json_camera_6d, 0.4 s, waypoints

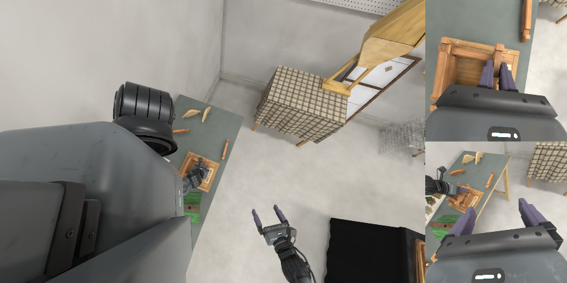R 237 314 640, -17 -53 83, 98 -14 11, 94. L -54 167 940, 21 -16 96, 92 36 -14, 17. Base. Camera 1044, 0 -37 -93
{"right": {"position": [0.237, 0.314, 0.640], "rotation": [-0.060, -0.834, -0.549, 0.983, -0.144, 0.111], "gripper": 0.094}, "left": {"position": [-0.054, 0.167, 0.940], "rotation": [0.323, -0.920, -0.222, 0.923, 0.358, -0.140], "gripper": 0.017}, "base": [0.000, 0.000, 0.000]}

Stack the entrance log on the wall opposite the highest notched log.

{"right": {"position": [0.237, 0.314, 0.640], "rotation": [-0.060, -0.834, -0.549, 0.983, -0.144, 0.112], "gripper": 0.094}, "left": {"position": [-0.054, 0.169, 0.947], "rotation": [0.330, -0.917, -0.223, 0.920, 0.365, -0.143], "gripper": 0.000}, "base": [0.000, 0.000, 0.000]}
